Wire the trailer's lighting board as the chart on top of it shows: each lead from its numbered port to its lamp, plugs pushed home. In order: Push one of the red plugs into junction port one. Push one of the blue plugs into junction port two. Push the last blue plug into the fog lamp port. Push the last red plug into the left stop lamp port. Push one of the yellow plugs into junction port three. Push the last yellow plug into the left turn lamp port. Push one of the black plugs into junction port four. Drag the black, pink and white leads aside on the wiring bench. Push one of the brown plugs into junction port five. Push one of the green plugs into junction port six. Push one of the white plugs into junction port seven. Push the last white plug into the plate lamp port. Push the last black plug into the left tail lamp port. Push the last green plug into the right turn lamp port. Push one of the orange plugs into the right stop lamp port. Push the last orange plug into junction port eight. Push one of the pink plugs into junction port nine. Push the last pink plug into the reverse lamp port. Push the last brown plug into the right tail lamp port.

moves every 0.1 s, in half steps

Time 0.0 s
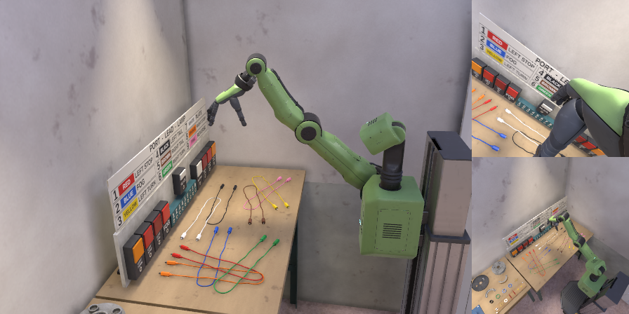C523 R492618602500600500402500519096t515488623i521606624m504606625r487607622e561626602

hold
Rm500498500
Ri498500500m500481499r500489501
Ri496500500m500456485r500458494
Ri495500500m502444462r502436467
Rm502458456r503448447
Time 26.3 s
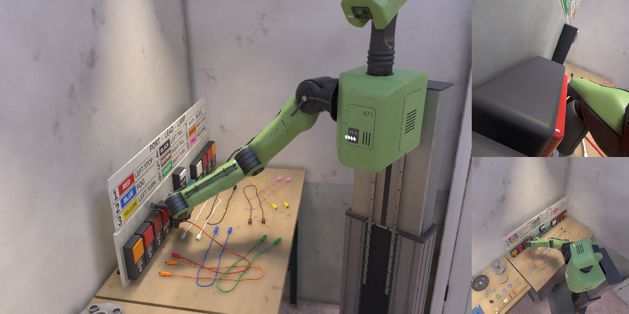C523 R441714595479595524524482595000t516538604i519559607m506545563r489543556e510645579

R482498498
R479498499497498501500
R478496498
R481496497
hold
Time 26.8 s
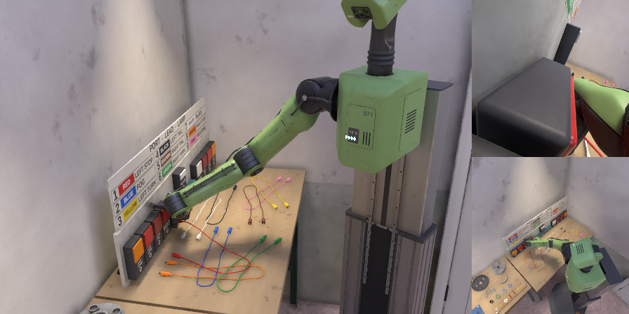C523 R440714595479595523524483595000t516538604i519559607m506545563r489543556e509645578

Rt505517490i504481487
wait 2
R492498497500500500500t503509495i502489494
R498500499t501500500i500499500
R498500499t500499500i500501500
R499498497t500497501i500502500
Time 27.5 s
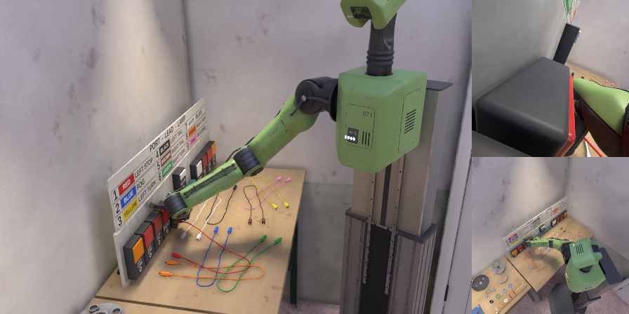C523 R440714595478595523524482595001t515537604i518561608m506545563r489543556e509645579

R505490496503500499500t500496500i500502499
R513478491506500499500t500492502i499505499m500499503r500499502
R522462488508500498500t501493502i500505499m500499507r501498506
R527452486511500497500m500498507r501497507
R527454486511500497500t502497500i500501500m500499507r500498506
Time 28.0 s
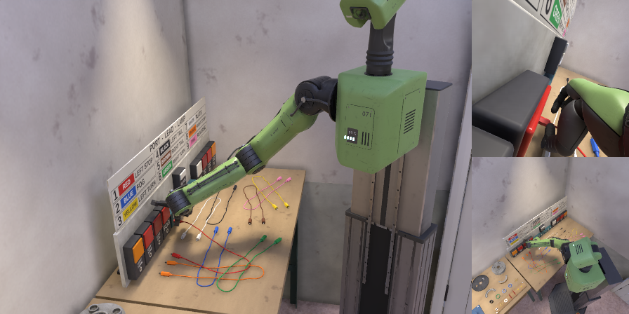C523 R444706593479594529524477594011t516529606i518567607m506544569r490541561e512644583

R521462489508500498500t501498500m500500505r500500504
R510478495r500500503
R504494498
Rm500500501
hold
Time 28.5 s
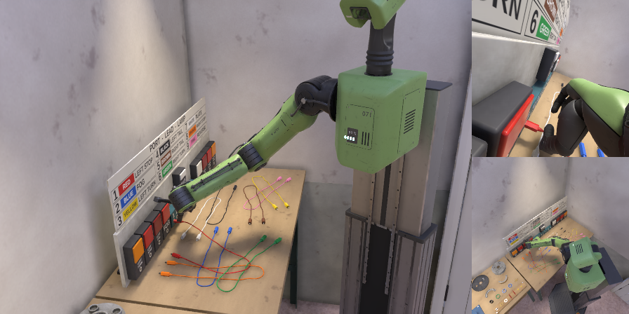C523 R447701592480593532524473593013t517527606i517567607m506544574r490540566e513643586

B499500501
B492500509
B479500523
R503498502 B464498544
R505496503 B453497563
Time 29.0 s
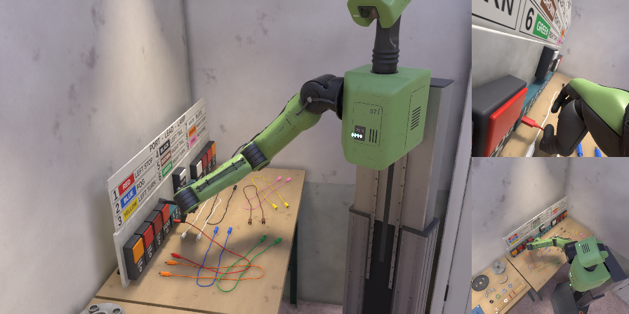C523 R450701589478593530517473595013t517527606i517567607m506543574r490540566e516643588

R504496500 B446496569
B442495571
B443495570
B449495561
B459496549
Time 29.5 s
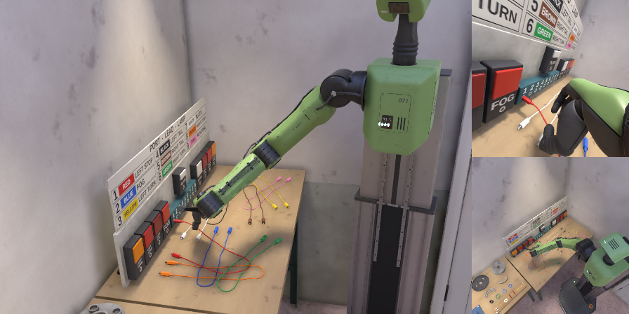C523 R460701575471593524495473596013t517527606i517567607m506543574r490540566e524643589

B472497533
R498502496 B486497515
R497502498
R497502498
hold
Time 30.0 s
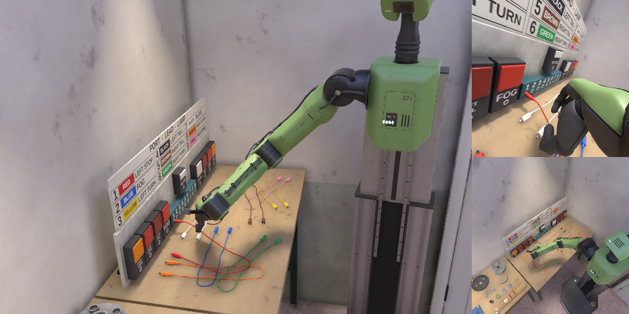C523 R461701573470593523491473596013t517527606i517567607m506543574r490540566e526643590

hold
hold
hold
hold
R512502515505482496500 B500500500
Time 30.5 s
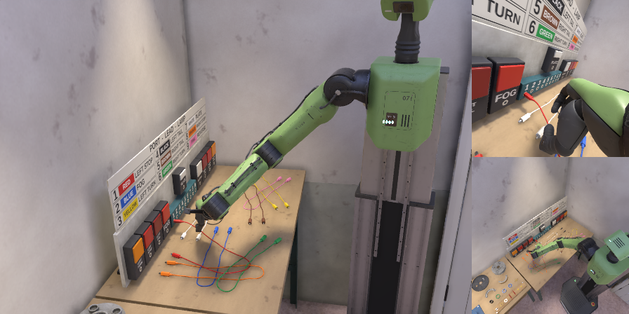C523 R462701573470593523489473596013t517527606i517567607m506543574r490540566e526643590

R525504535511464493500
R538504552516450489500
R545504559520440484500
R549504557521438478500
R550504552523438474500
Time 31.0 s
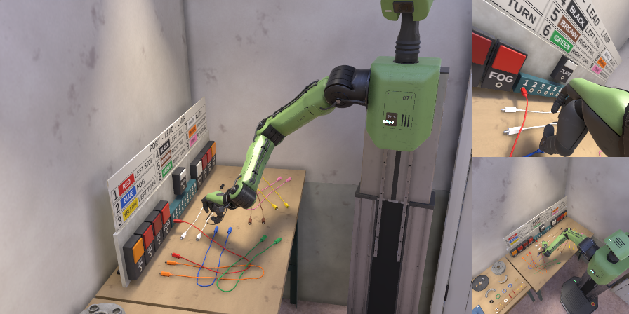C523 R473702588472593524440463571013t517527606i517567607m506543574r490540566e529633615

R550504548525440471500
R552506545525442468500
R553514540522444464500
R551524535519446462500
R540540523508458465500
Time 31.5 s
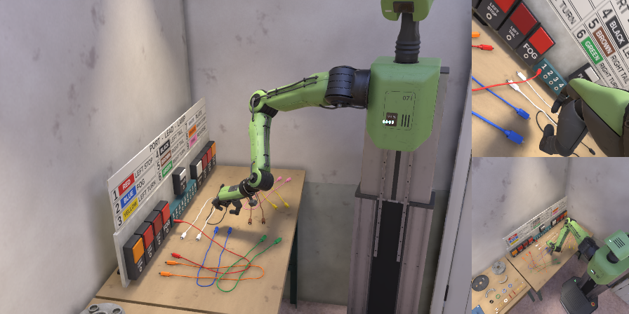C523 R487706599487594531404480521013t517527606i517567607m506543574r490540566e525610627

R527552510499472471500
R513550501494486480500
R505538496492496490500
R500520496
hold
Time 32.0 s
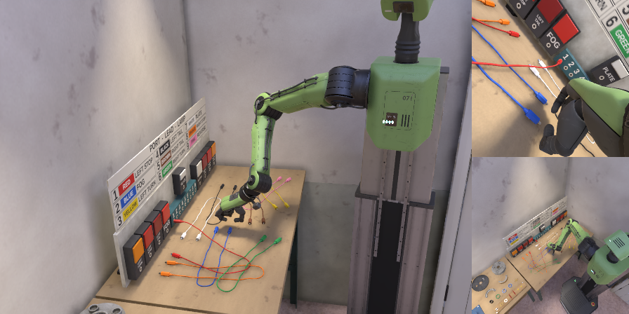C523 R489715599497596527401493512013t517527606i517567607m506543574r490540566e529613629

hold
hold
R499504490494500499500t500501500i500499500
R498510480489500498500t501506498i501494498m500500498r500501499
R494518475489500498500t500502500i500498500m499500500r500501500
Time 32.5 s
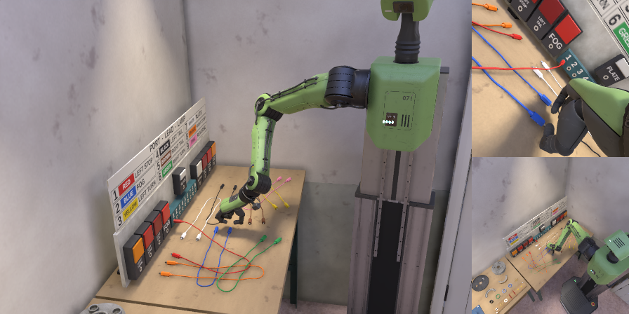C523 R489717596498598522401495513008t518530605i518564606m506543573r490540565e530614629

R493522474489500498500t501507498i501494498m500500498r500500498
R495524485497502498500t500499501i500499501m500500501r500500501
R498522496501504498500t501504499i501495499m500500498r500500498
R501518498503504499500t499497502i499502502m500500502r500500502
R501512498503504499500r500500501
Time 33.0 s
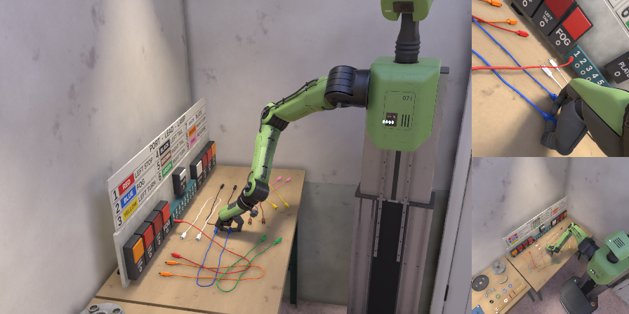C523 R489723593500598521401497515005t518532606i518562607m506543573r490540565e535623628

R501506498t499497501
hold
Ri500501500
hold
Rt500504500i500495500
R500500500t500505500
R500502500i501495500
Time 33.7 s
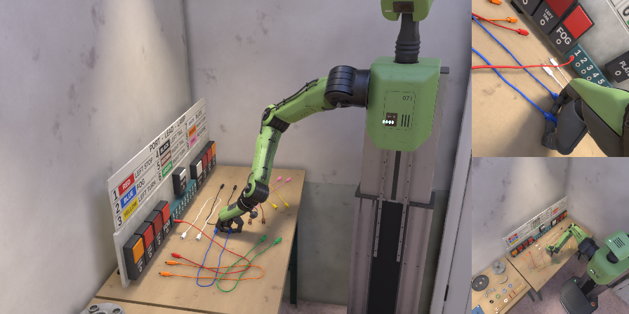C523 R489724593500598521401497516003t517533606i518560608m506543574r490540566e536625628

Ri501494500
R500502500t501499499i501498499m500500499
Rt501502498i501495497m500500497r500500498
Rt501506497i501493496r500500497
Rt501506497i501494497m500500497
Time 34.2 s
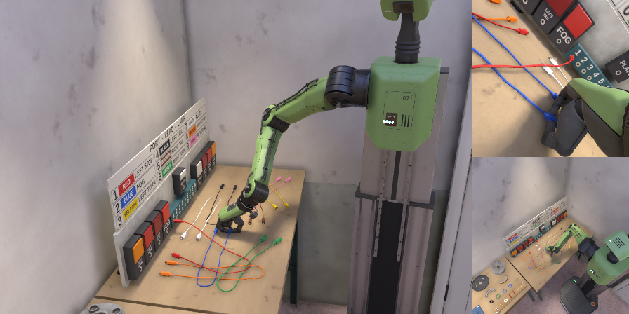C523 R488724594500598521401497516002t518534605i519558607m506543572r490541564e536625628

Rt501507497i501493497m500500497r500500497
R500494500m500500497r500500497
R500488500497498501500m500500497
R500480500496496502500m500500497r500500497
R500472500496494502500t500504498i501495498m500500497
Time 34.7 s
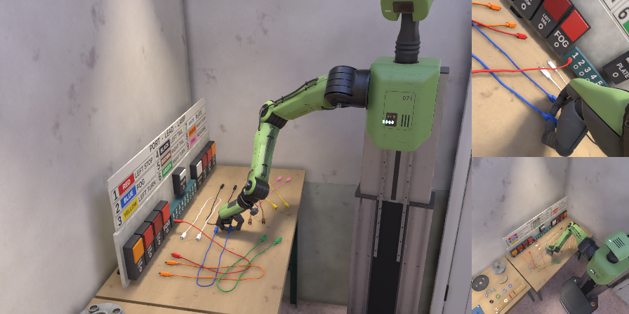C523 R488720593499598519401496514001t518534605i518558608m506543567r490541560e534621628

R500466500494494501500t500502499i500497499m500500497r500501497
R501466503494494501500m500501498
R502472501496496500500r500501499
R503478499496498500500r500501500
hold
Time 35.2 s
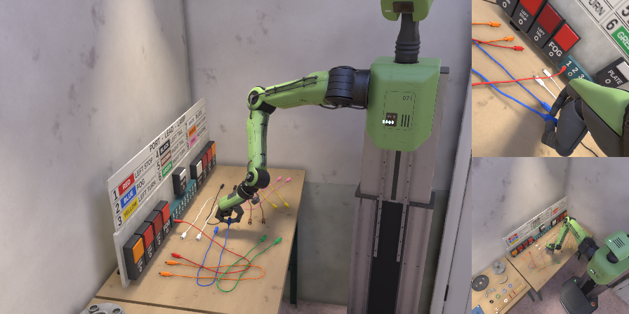C523 R488713593497599514401496510001t518534606i518558608m506544565r490542557e523607627

hold
R502500501
hold
hold
R490476501514496509500t500503499i501496498m500500501r500500501
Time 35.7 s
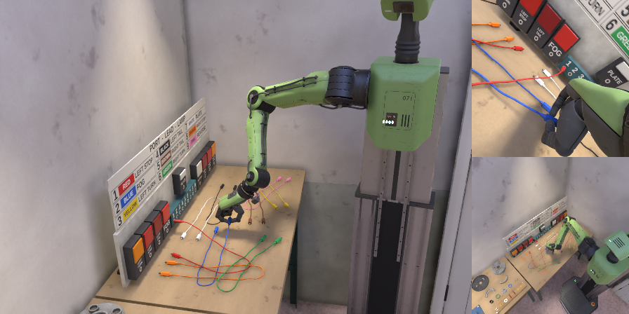C523 R488712594497599516401495510001t518534606i518558608m506544565r490542558e523606627

R479454508526492514500t500506497i501493496
R475454529534496517500t501510495i502490494m500500499r500500499
R474472552535502515500t501512494i503488493
R495514561521500497500t501510495i502490494m500501498r500501498
R517556556503496481500t500509496
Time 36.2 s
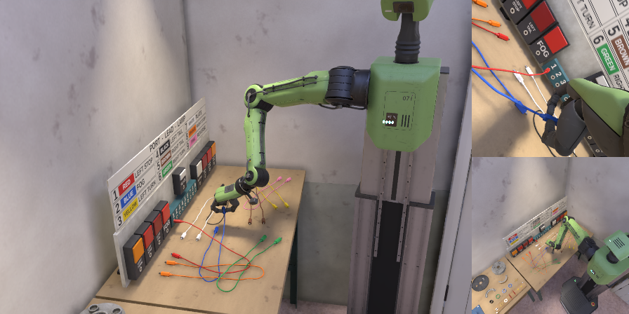C523 R484708605490592539401487504001t518535606i522557608m506545563r490543556e521604625

R519570538496500481500t501510495
R513564517496506488500t501512493i501488492
R507550504499508494500t502514492i503486491
R501534498501508498500t502516490i503485489
R499516497t502515491i501485490m500500499r500500499
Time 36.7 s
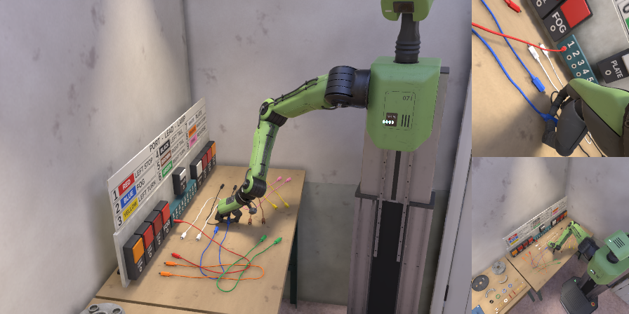C523 R487722609500593537401496510001t517535606i519557608m506545563r490543556e534619630

Rt501511494i501489493
R498500499500500500500i502489494
Rt502513493i503487492
Rt503515491i503485490
R500500500t503517490i504484489
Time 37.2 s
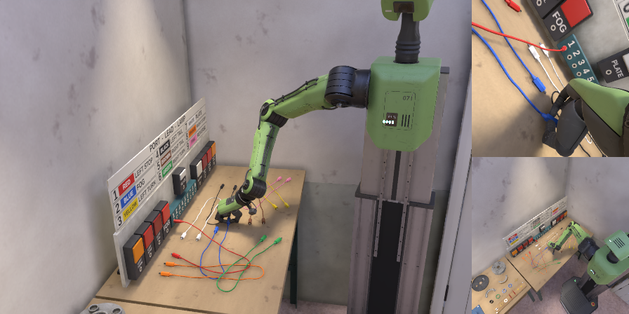C523 R487722609500593537401496510001t517535606i519557608m506545562r490543555e534620630

Rt503519488i504482487
Rt502515492i502486491
R498504499502502501500t501505498i501495498
R498506499t500499500i500501500
R499506497t500497501i499502500
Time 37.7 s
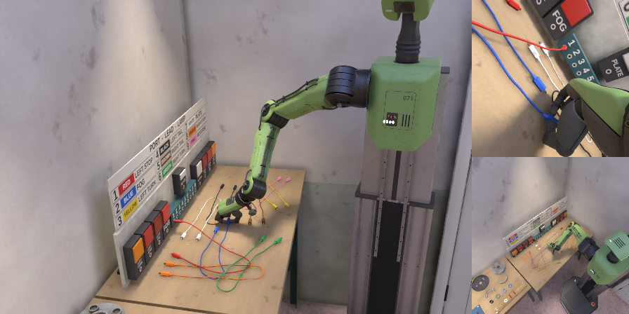C523 R487723609500593538401496511002t517534606i519558608m506545562r490543555e535621629

Rt500496501i499503500
Rt500495500i499505500m500500501r500500501
R500496500t500492501i498508500m500499505r500498505
R500486500499496502500t501495500i499506500m500499506r500499505
R499476502499492502500t500499500m500500506r500499505
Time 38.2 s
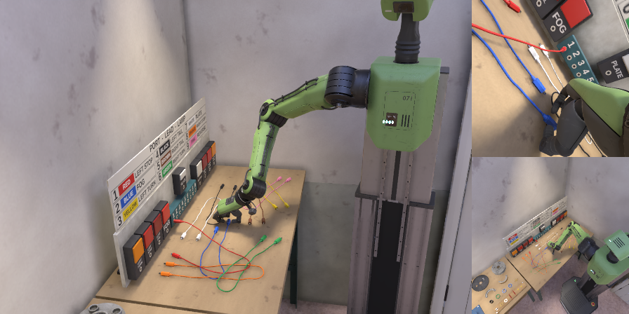C523 R486721609499593537400496509014t517526607i517566608m506544567r490542560e534620630

R501468510502492501500m500500506r500499505
R504462517504492500500t500501500m500500505r500499505
R506466520507492500500m500499504r500499504
R506474520507496500500
R505486515504498500500
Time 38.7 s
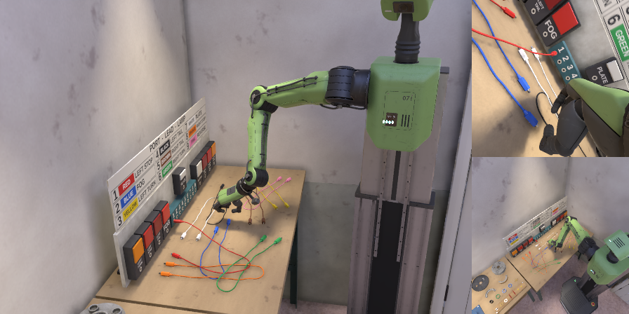C523 R487713614496591541400494502013t517527606i517567608m506543574r490540566e525606629

Rm500500501
hold
hold
R501498498
R501490498e502494501
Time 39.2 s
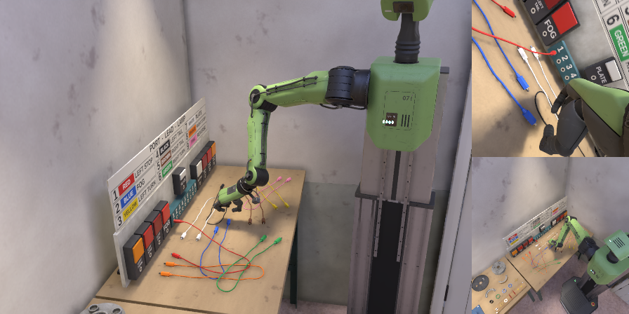C523 R487712614496591541400495502013t517527606i517567608m506544574r490540566e525605629

R500476500e503480502
R500462500e502464501
R500450500e493448496
R500442500e484438492
R500446500e490446494
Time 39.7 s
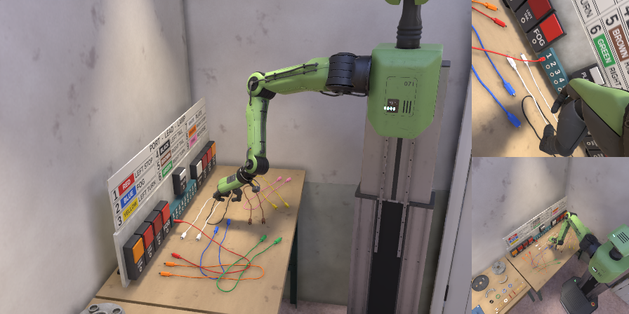C523 R487700614495591541400494501013t517527606i517567608m506544574r490540566e523593628

R499454497e500458500
R500456500e502458501
R500456500e502458501
R500462500e507466504
R500474500e515480507
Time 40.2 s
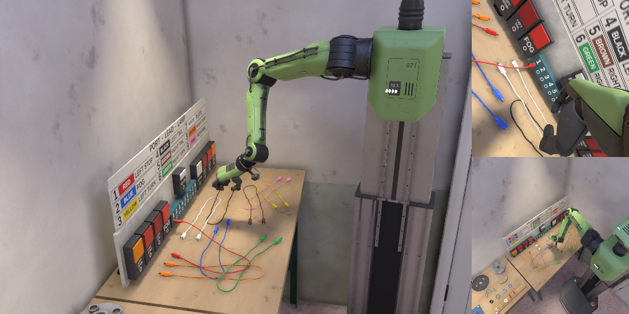C523 R487689614496591541400494502013t517527606i517567608m506544574r490540566e524582629

Re510492504
R500496500
hold
hold
hold
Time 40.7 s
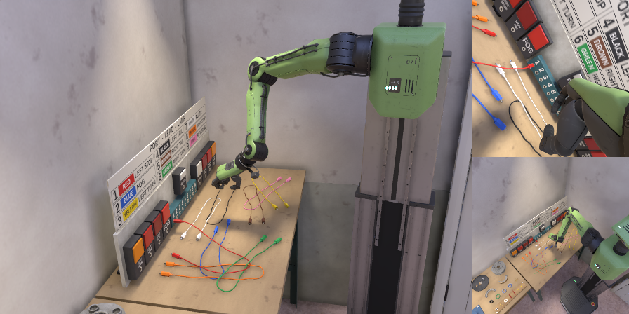C523 R487688614496591541400495502013t517527606i517567608m506544574r490540566e525581629

B499500499
B494500491
B484500477
R504500505 B473501460
R505500510 B464502446
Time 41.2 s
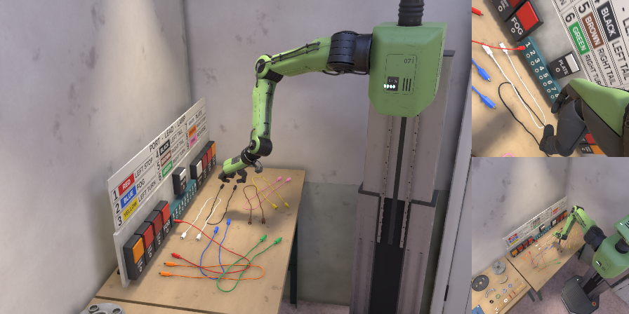C523 R495688633500591542401495510013t517527606i517567608m506544574r490540566e532581641

B457503437
B454503433
R503496499 B454503434
B457503439
B463502448
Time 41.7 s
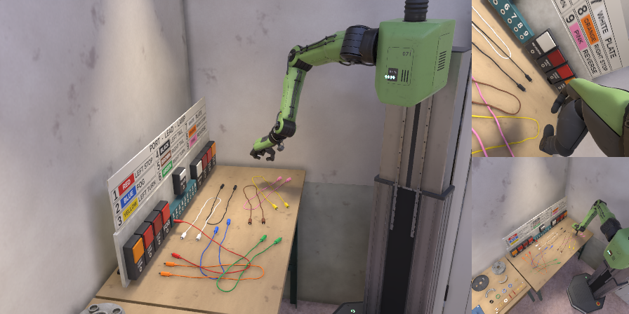C523 R529688685510591540406495535013t517527606i517567608m506544574r490540566e565580683

B472501461
R496500495 B482501475
B494500489
R494500491 B505500494
B516500490
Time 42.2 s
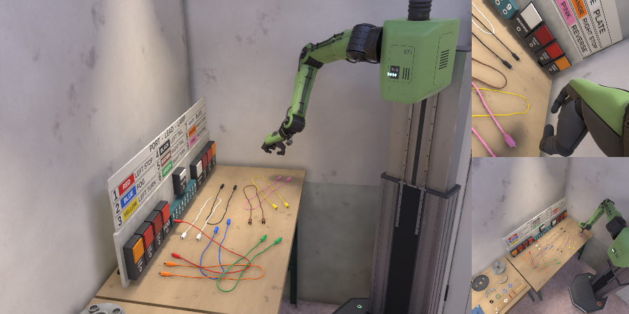C523 R538688696512591540409494541013t517527606i517567608m506544574r490540566e579580695

B527500480
R500500500 B537499471
B545499464
B552498460
B558498455
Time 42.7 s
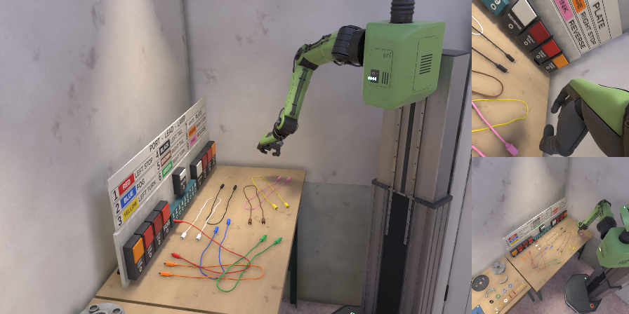C523 R533688694517591538415495552013t517527606i517567608m506544574r490540566e573580689

R500502500 B562497452
B565497450
B567497449
B567497450
B564497451
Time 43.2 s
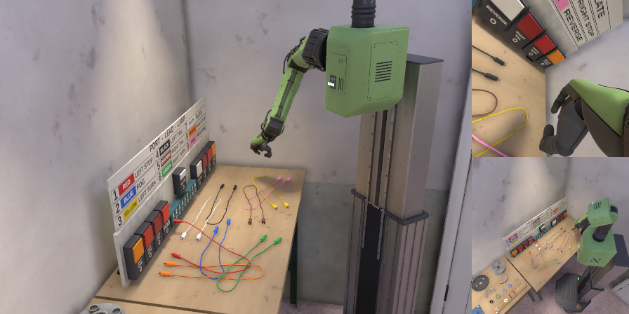C523 R525688693525591534426495568013t517527606i517567608m506544574r490540566e564581680

B560497454
B555498459
R502500501 B548498465
B540499470
B531499477
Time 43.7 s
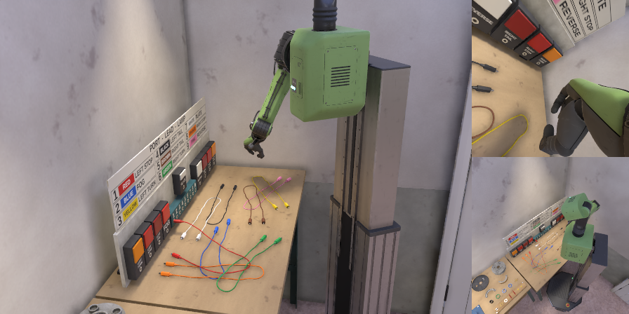C523 R518688693529591530437495577013t517527606i517567608m506544574r490540566e555581675

B521499484
R503498499 B510500492
hold
hold
hold
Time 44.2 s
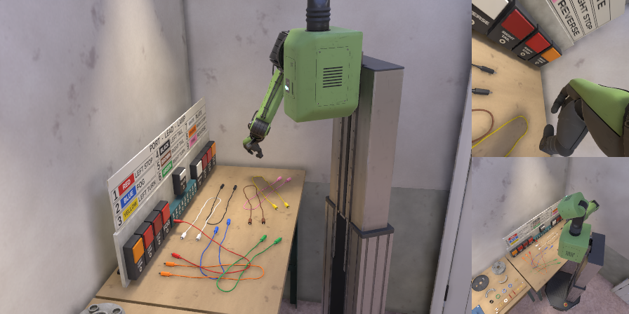C523 R517688694529591529438495579013t517527606i517567608m506544574r490540566e553581674

hold
hold
hold
hold
R501500498501498498500
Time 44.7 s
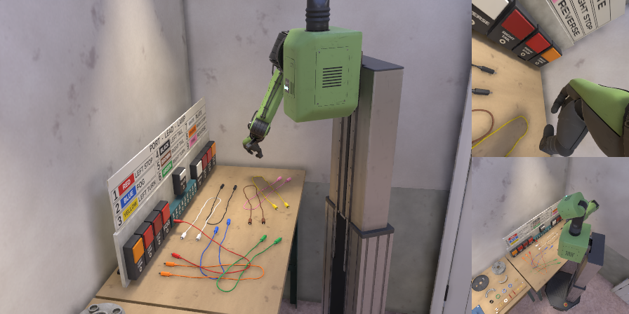C523 R517688694530591530438495578013t517527606i517567608m506544574r490540566e553581674

R492502490501488491500
R481506481500476481500
R472510473501464472500
R467512465502456466500
R466512464502452463500
